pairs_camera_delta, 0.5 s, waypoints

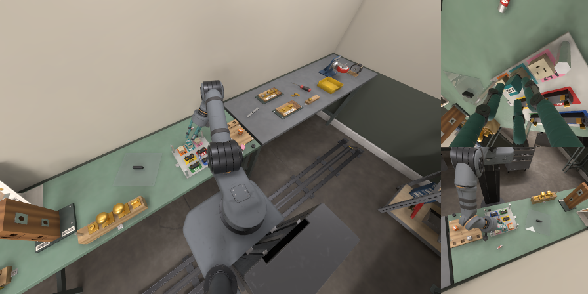R -198 -55 1020, -46 73 51, 64 -12 75, 40. Base. Camera 879, 0 -57 -82

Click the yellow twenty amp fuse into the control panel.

position x=+12 y=+0 z=-27 rotation rx=+16.9 ry=-34.7 rz=-30.7 grip=-12 | base forward=+0 left=+0 turn_left=+0.0
